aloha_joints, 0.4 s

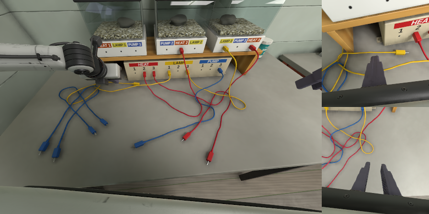R joints 110 80 -75 117 96 -101 38, 416 -379 214, 38 0 -93, 0 -100 0, 30. L joints 110 51 -117 115 56 -63 81, 578 252 64, 64 7 -76, 11 -99 0, 0. Torso joints 387. Base. Head 4 51. Camera 146 5 415, 63 4 -78, 7 -100 0
[1.923, 0.898, -2.047, 2.002, 0.970, -1.098, 1.419, 0.00, 1.917, 1.403, -1.310, 2.049, 1.673, -1.768, 0.656, 0.24, 0.387, 0.000, 0.000, 0.000, 0.068, 0.891]

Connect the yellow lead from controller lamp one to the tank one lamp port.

[1.918, 0.902, -2.026, 1.922, 1.100, -0.905, 1.066, 0.00, 1.917, 1.403, -1.310, 2.049, 1.672, -1.768, 0.656, 0.24, 0.387, 0.000, 0.000, 0.000, 0.069, 0.891]
